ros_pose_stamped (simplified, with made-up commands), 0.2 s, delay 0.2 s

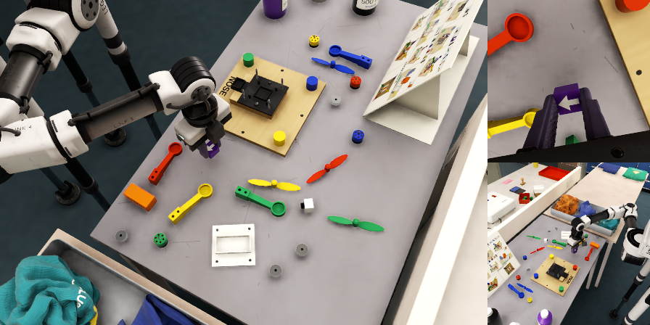R 579 -60 60, 1 0 -100, 27 96 0, 26. Base. Camera 939 -442 896, -29 40 -87, 87 48 -7
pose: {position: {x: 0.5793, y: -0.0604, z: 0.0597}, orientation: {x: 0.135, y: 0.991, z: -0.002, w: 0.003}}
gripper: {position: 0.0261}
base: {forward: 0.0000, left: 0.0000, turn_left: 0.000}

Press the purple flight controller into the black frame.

pose: {position: {x: 0.5924, y: 0.0329, z: 0.1055}, orientation: {x: 0.444, y: 0.896, z: -0.004, w: 0.003}}
gripper: {position: 0.0009}
base: {forward: -0.0002, left: 0.0000, turn_left: 0.000}
